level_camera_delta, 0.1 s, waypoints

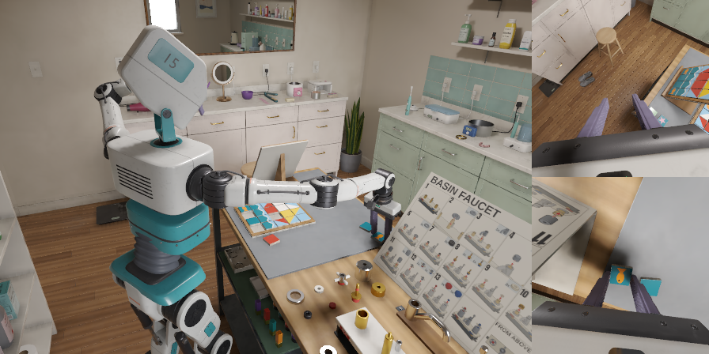R 451 821 1152, 14 98 10, -62 1 78, 47. L -320 479 1630, 18 87 46, 93 0 -36, 55. Base. Camera 850, 0 45 89, 100 -1 0

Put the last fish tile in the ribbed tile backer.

R500499500500500500489 L500500500500500500500 B500500500
